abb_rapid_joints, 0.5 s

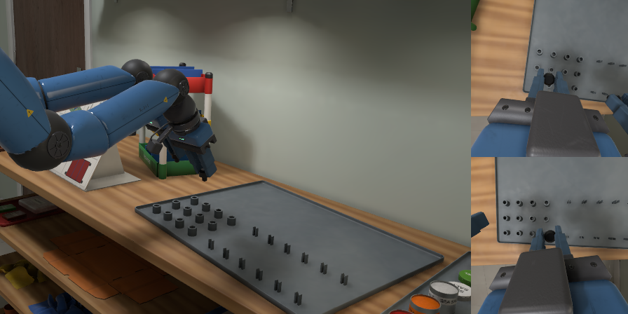R joints -14 32 74 -4 -76 7, 716 -67 178, 50 6 -86, 13 -99 0, 23. L joints -12 38 64 -3 -71 7, 752 89 178, 51 -5 -86, -8 -100 1, 23. Torso joints 801. Base. Camera -20 -934 527, 67 70 -27, 73 -68 6
T_ROB_R: MoveAbsJ [-14.5,32.2,74.0,-3.9,-75.9,7.1], vmax, fine, tool0;
T_ROB_R: g_MoveTo 23.3;
T_ROB_L: MoveAbsJ [-11.6,37.9,63.8,-3.2,-71.1,7.5], vmax, fine, tool0;
T_ROB_L: g_MoveTo 23.5;
Set_torso [800.8];
Set_base [0.0,0.0,0.0];

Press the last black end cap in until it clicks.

T_ROB_R: MoveAbsJ [-11.2,34.8,89.4,-3.1,-88.0,4.0], vmax, fine, tool0;
T_ROB_R: g_MoveTo 0.3;
T_ROB_L: MoveAbsJ [-9.0,45.7,68.8,-1.6,-78.4,3.1], vmax, fine, tool0;
T_ROB_L: g_MoveTo 0.0;
Set_base [-0.1,-0.1,0.0];
